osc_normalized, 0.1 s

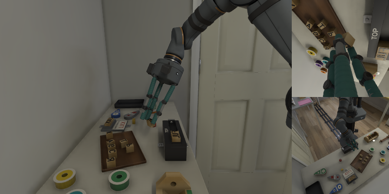R 587 -210 111, 35 35 -87, -61 -62 -49, 30. Base. Camera 459 311 320, 24 -94 -25, -97 -24 -4

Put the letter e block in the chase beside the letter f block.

[-0.037, 0.000, 0.008, 0.015, -0.022, 0.114, 0.60, 0.000, 0.000, 0.000]
